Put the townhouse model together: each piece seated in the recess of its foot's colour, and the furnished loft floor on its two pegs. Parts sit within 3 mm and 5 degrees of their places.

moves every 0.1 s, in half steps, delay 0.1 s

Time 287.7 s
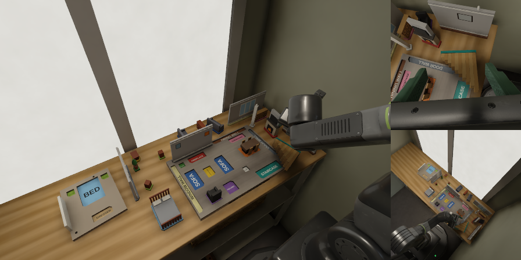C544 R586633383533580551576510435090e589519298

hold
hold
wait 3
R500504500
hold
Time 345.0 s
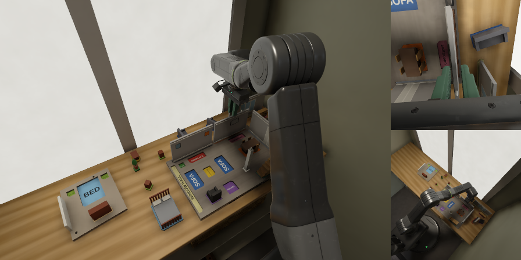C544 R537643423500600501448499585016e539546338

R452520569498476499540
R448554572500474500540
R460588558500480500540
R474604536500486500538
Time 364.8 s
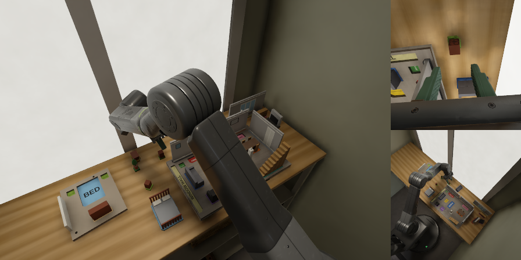C544 R463665397522597512452500587046e495558325

hold
hold
R501500498
R499504497
R492522494
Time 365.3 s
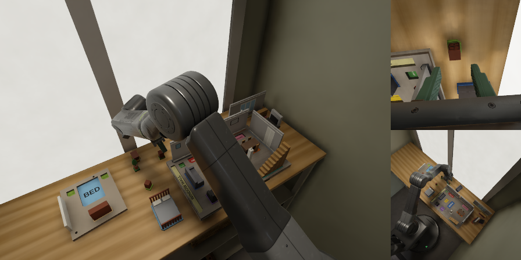C544 R463668397521597512451500587046e494560327

R487542491
R489554492500502500500
R494550494
R497530496
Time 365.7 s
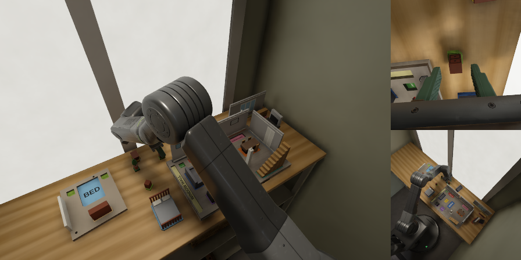C544 R461675395522597512452500588046e490564328

R501510498
hold
R500500500500500500467
hold
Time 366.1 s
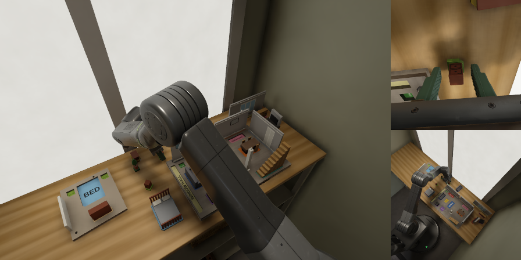C544 R460679395522597512452500588046e489566329

R501500498
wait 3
R501500498500500500492
hold
hold
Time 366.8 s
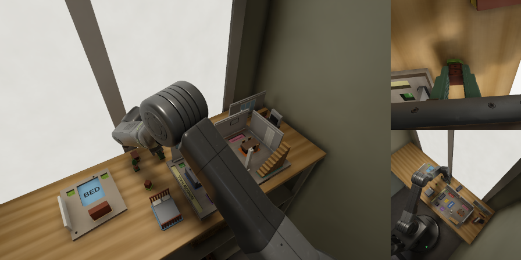C544 R460679395522597512452500588019e489566328

R500472500
R495442497500496500500
R476416485500484500500
R453410473500470500500
R429428460500456500500
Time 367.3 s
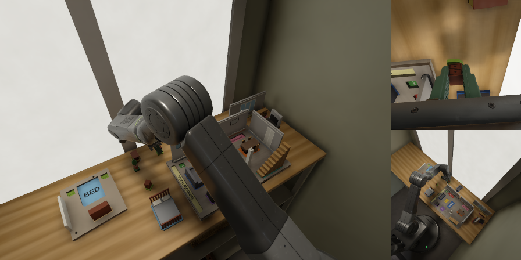C544 R458669394521597513448500585019e491561325

R413458451500446500500
R404484446500442500500
R401498447499440502500
R402506445499440502500
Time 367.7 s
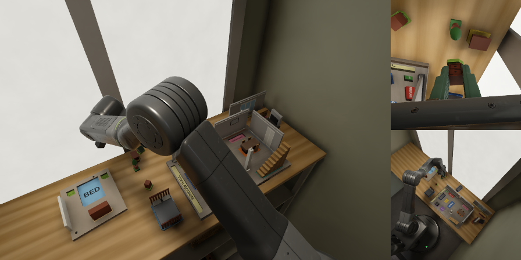C544 R440658384515597520421500561019e487557315

R402508445500440500500
R400508444500440500500
R400508444499440502500
R403508444499440502500
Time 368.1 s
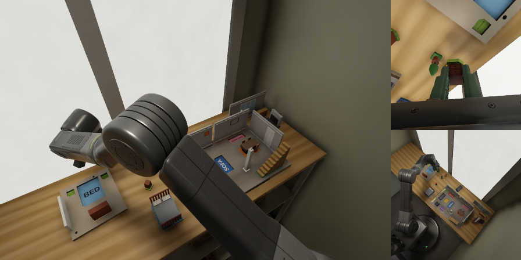C544 R419659373506597524402501520019e479560308

R403508444499440502500
R401514443499440502500
R403518444501442503500
R408532446502444501500
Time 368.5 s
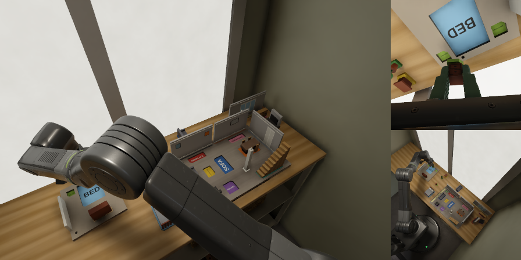C544 R398661361495597523403501476019e471567302

R419544452500450500500
R446554469499468502500
R476550485499484502500
R495532497
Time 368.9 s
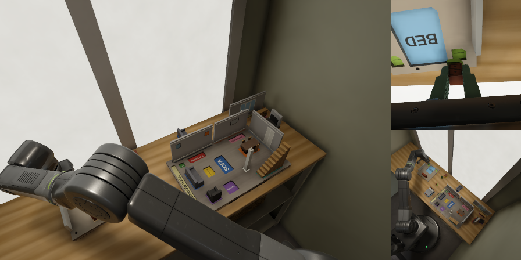C544 R381670351487597520417501445019e463578298

hold
hold
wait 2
R504500500
hold
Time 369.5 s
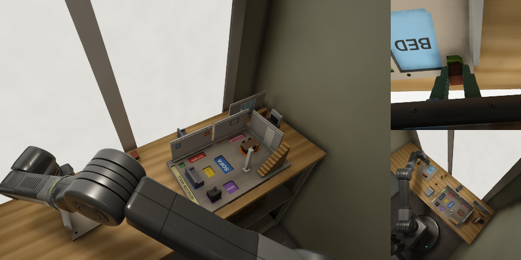C544 R380674351486597520418500443019e462580298

hold
hold
R502504501
R502506501
R503508499
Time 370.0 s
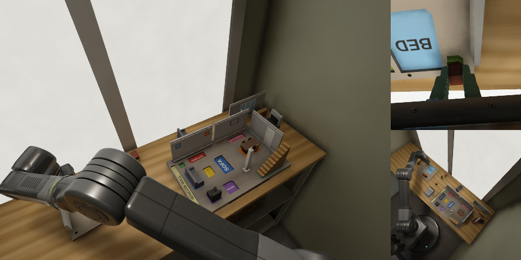C544 R380674351487597520418500443019e462580298

R503506499
R503506499
R502508501
R502508501
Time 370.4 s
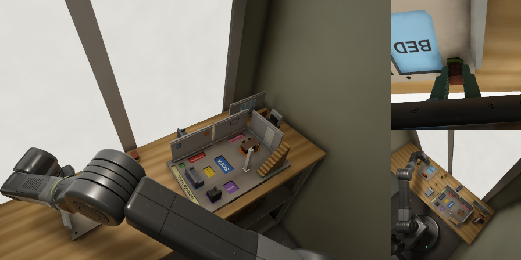C544 R380676351487597520418500443019e462581298

R503508499
R503508499
R503508499
hold
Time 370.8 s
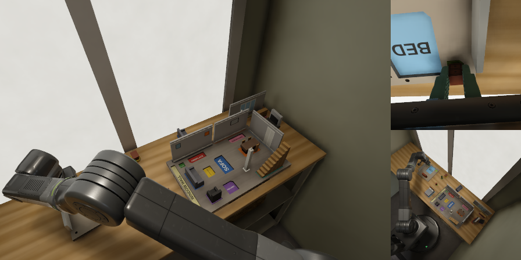C544 R380678351487597520418500443019e461582298

hold
R500500500500500500510
R500500500500500500508
hold
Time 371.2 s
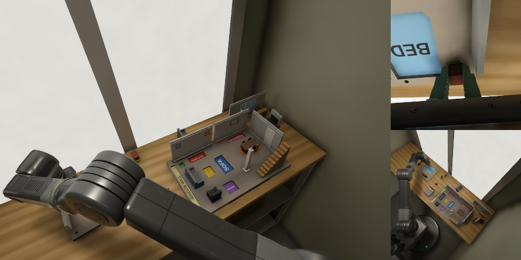C544 R380678351487597520418500443019e461582299

R503500499
hold
hold
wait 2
R503476499
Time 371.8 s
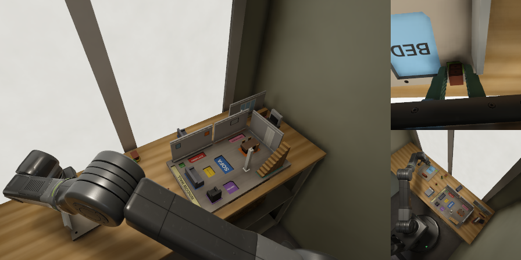C544 R380678351487597520418500443027e461582299

R504450502
R508430506
R518432514502500501527
R543448539504500505500
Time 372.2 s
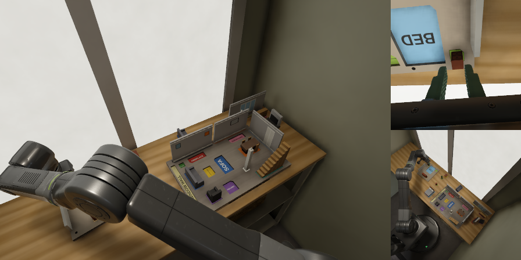C544 R381667352486597520418500443027e463578298

R567472565508500506500
R584494581510502507500
R588510586510502507500
R592520588512502507500
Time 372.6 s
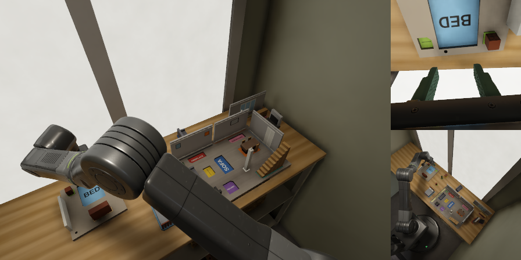C544 R395663366482595526418500443054e472567303

R592522588512500507500
R588522586510500507500
R584522581510502507500
R565516562509502505500
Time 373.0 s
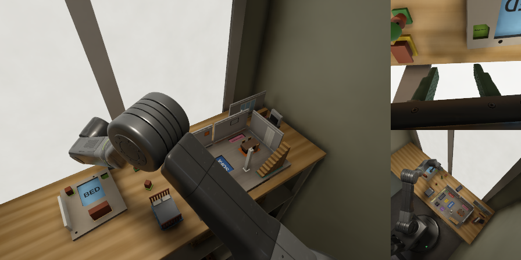C544 R414667385477592533417500444054e481561312

R544510541505500503500
R523506521504500502500
hold
R501500498
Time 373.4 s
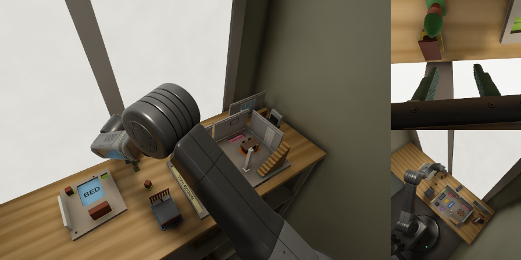C544 R422669393475590536417500444054e485560317

hold
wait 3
R499502497
hold
hold
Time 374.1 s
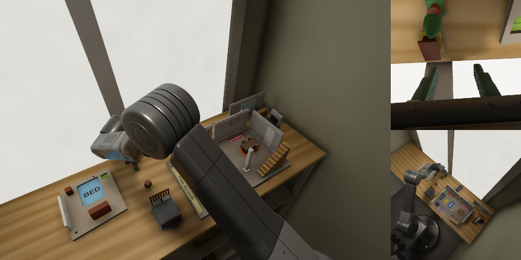C544 R422670392475590536417500444054e485560317

hold
R505478498498508499500
R512458495496520498500
R523460487495542497500
R532478483493564496500
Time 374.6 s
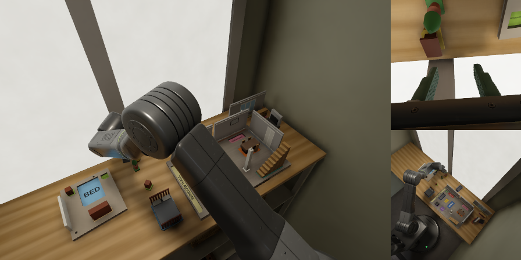C544 R423665392478590537413500450054e486558316

R537488481490576497500
R536492483489580499500
R534494484488580501500
R530494482488580501500
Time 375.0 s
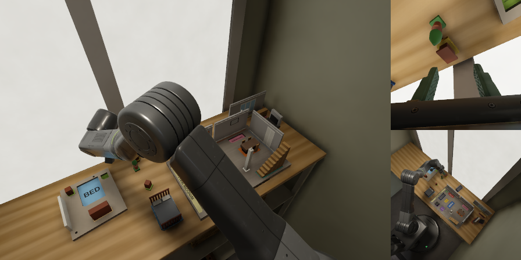C544 R429661388499593536400499499054e485557313

R526492485487580502500
R524494485488582505500
R522494489490582506500
R516494491492580507500
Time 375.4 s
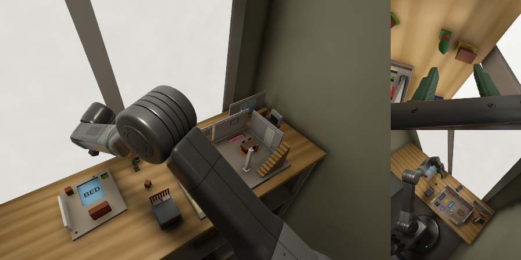C544 R435660385515596523417500556054e484560315

R513492493493580510500
R509492496494580511500
R505492498494580511500
R502494501497580510500
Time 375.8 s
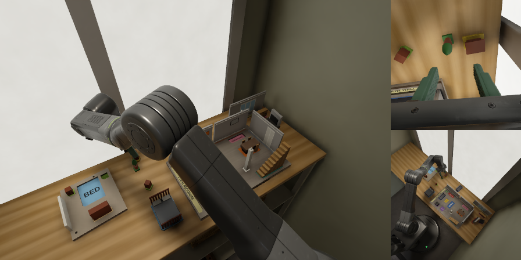C544 R438658384518598508462500593054e484562318

R502492505499582511500
R498492508501580512500
R493492512503580511500
R492492514505580512500
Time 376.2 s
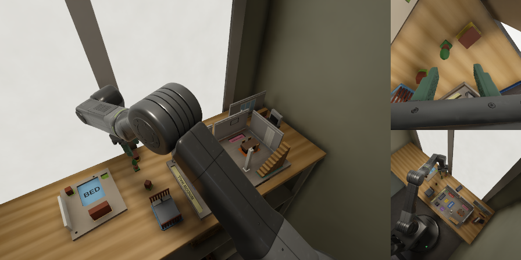C544 R437657385511599497521500598054e486563322

R489492517506580510500
R490498519507574508500
R490526515505560507500
R493554512504544505500
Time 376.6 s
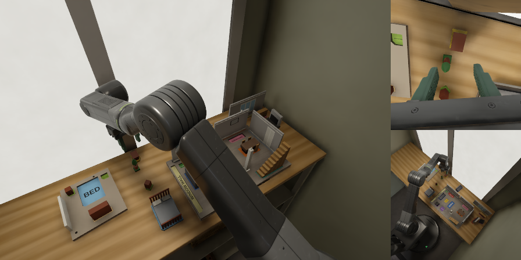C544 R435655389503600498571500571054e488562324

R496568507504526502500
R498562504502512501500
R501538498
R503514499
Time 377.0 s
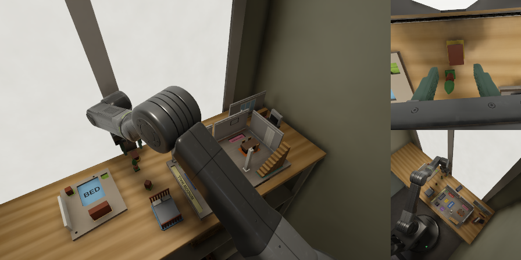C544 R434668391500600499585500553054e485568326

hold
hold
R496518507502498501500
R492538514
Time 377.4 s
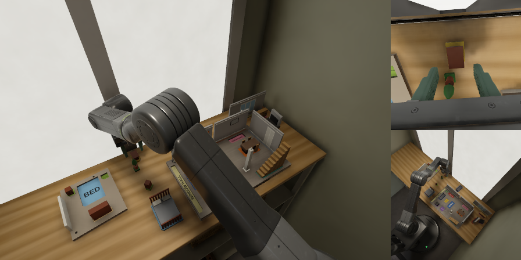C544 R434670391500600500585500553054e485568327

R493550512
R496544507
R499526502
R503510499
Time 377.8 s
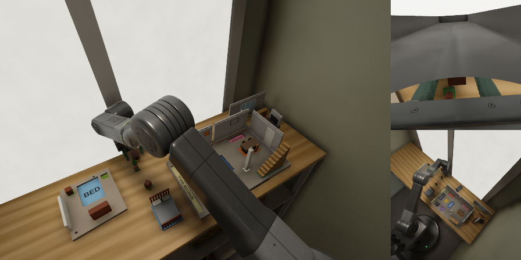C544 R432679393500600500584500554054e483575329

hold
R501500498500500500467
hold
hold
hold
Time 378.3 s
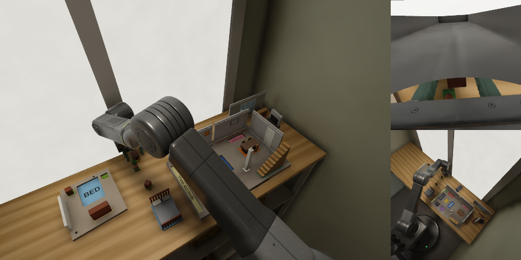C544 R432679393500600500584500554054e482576330

hold
hold
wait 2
R503498499500500500492
hold
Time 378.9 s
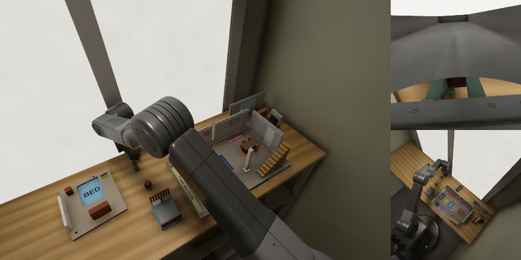C544 R432679393500600500584500554027e482576330

hold
hold
R501472498
R504440497
R513402493
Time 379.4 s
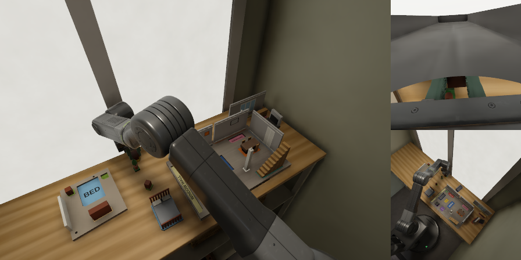C544 R433677393500600500584500554027e483574329

R527388483
R550400470
R573434457
R599472446
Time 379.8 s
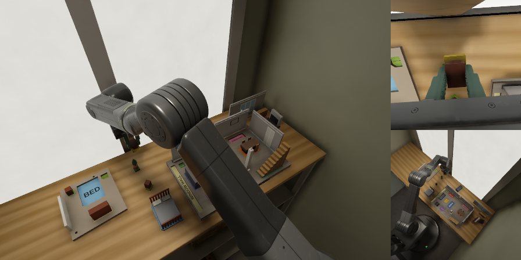C544 R438656390500600500584500554027e490560323

R616498440500502500500
R626512443
R629514446
R632514453
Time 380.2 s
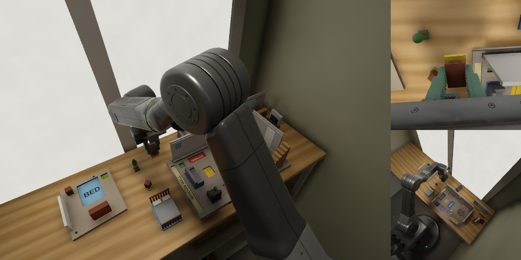C544 R461654378499600501585500553027e505543315

R633516463498502499500
R636518475
R634524488
R622540502501502498500
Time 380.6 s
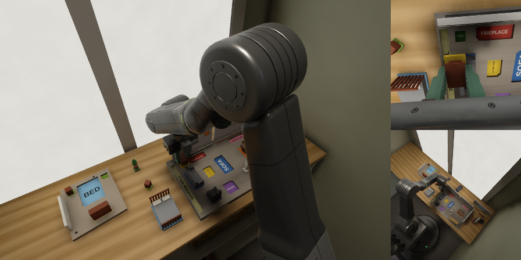C544 R489657370499600500585501552027e519534311

R602556514
R563564513
R528558508
R507536504
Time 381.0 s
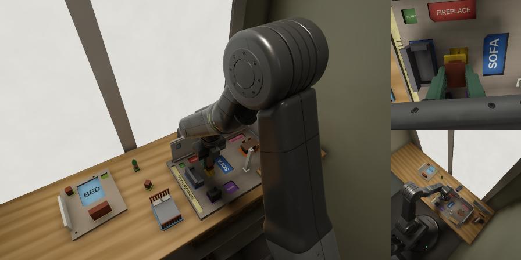C544 R510667372499600500586501551027e525535317

hold
hold
hold
R498504499
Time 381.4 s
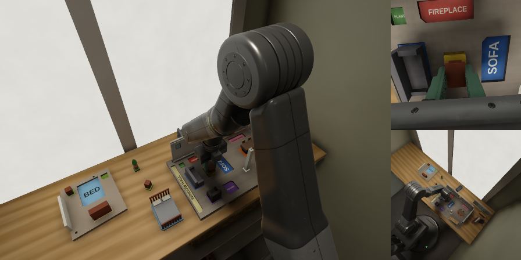C544 R511672372500600500586500551027e523538321

R498508499
R498510499
R501508498
R501508498
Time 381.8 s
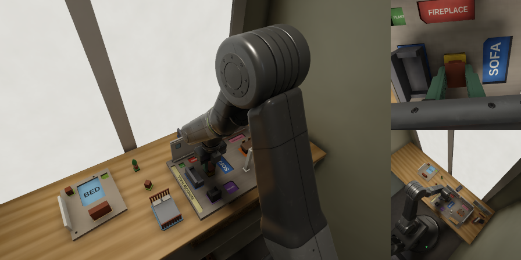C544 R511673372500600500586500551027e523538321

R501508498
R500510500
R500510500
R500510500
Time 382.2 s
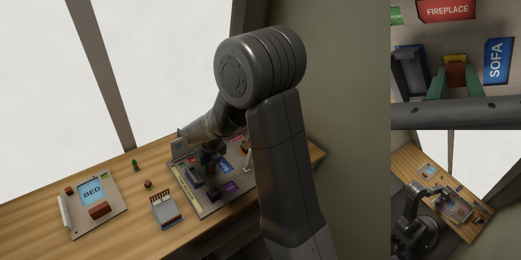C544 R511675372500600500586500551027e522539322

R501508498
hold
hold
hold
R500500500500502500510
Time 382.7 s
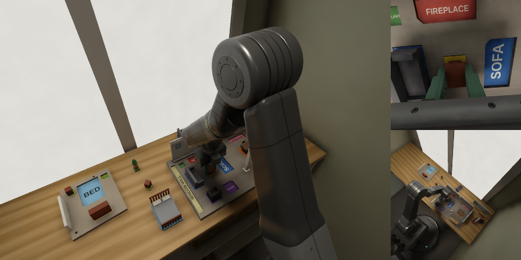C544 R511676372500600500586500551027e522540323

R500502500500502500508
R501502498
hold
hold
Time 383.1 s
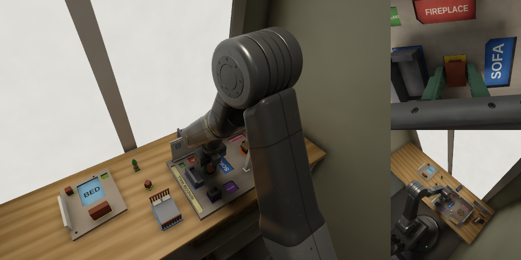C544 R511676372500600500586500551035e522540323

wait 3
R500476500
R496452498500500500511
R486440492500506500500
R466442487500516500500
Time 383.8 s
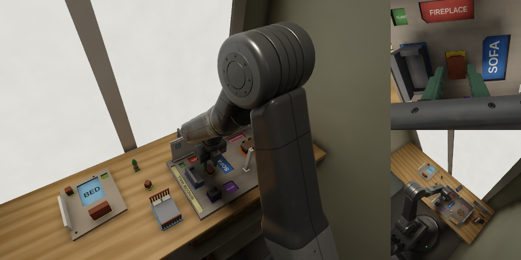C544 R511669372500600500586500550035e524537320

R435456477500530500500
R411476466500540500500
R399494460500546500500
R395504460499548502500
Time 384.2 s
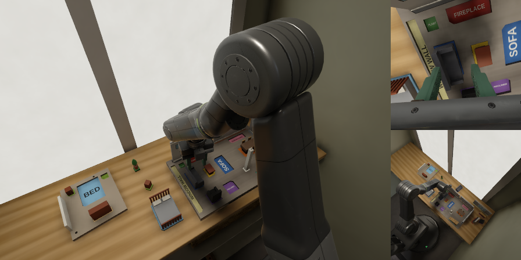C544 R496661367500600500596500529046e521533311

R395510460499548502500
R396514460500548500500
R401516461500548500500
R406518463499544502500
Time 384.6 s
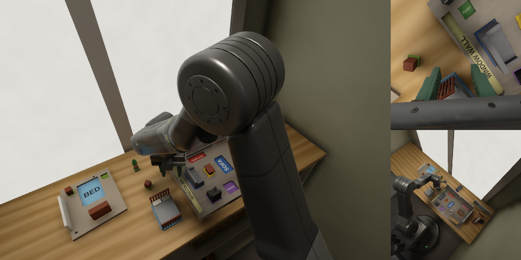C544 R473663358501600500600499494046e510536307

R429522471499534502500
R453522482499522502500
R478514490499512502500
hold
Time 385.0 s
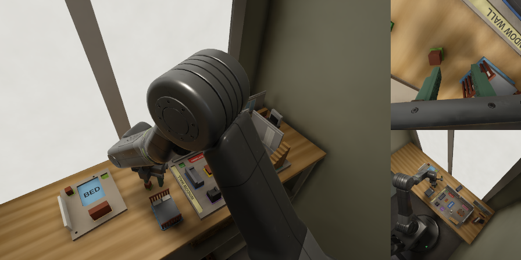C544 R460667353500600500596500472046e501541305

hold
R502500501
hold
hold
R484490512
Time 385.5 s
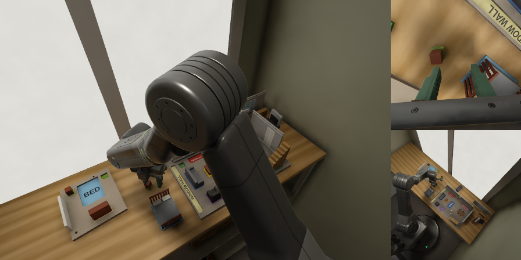C544 R459668353500600500596500471046e500541305

R466486525
R465514527501500498500
R474548520
R485568510
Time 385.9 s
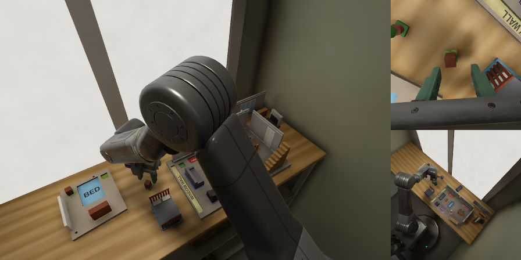C544 R453669357501600500596499471046e498544307

R494566503
R500542500
hold
hold
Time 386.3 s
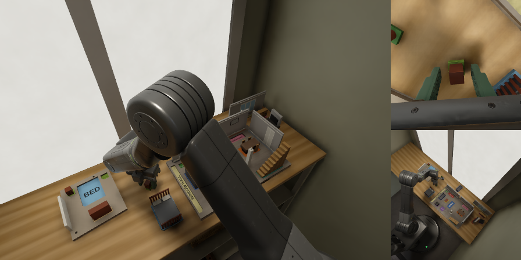C544 R452680358501600500596499471046e491551312

R503500499500500500467
hold
hold
hold
hold
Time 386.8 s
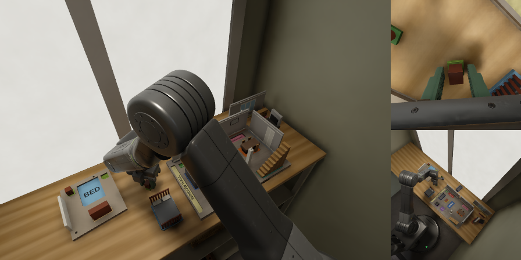C544 R452680358501600500596499471025e491551312

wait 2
R500500500502500501492
hold
R501500498
hold
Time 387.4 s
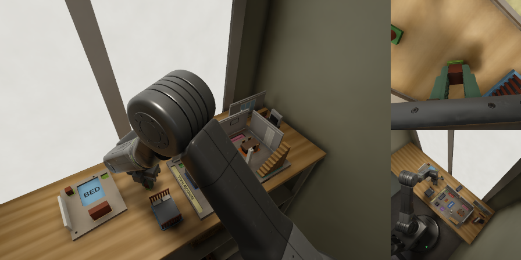C544 R452679358500600501596500471019e491551311

R500496500
R497474501
R489450503499494502500
R459440510500476500500
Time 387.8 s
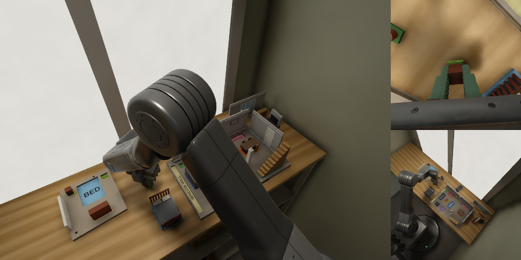C544 R452677358500600501596500471019e492550311

R427444518500456500500
R403460521500444500500
R394476525500440500500
R390490527500438500500
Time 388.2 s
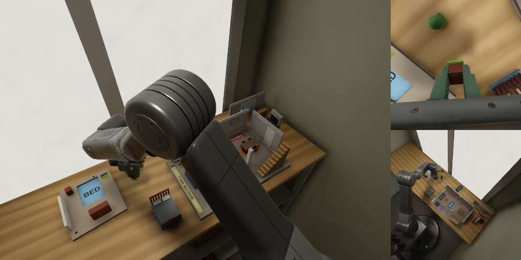C544 R438666362500600501600500498019e490551309

R391498526500438500500
R396516524502440501500
R409532522501446503500
R440546515501464503500
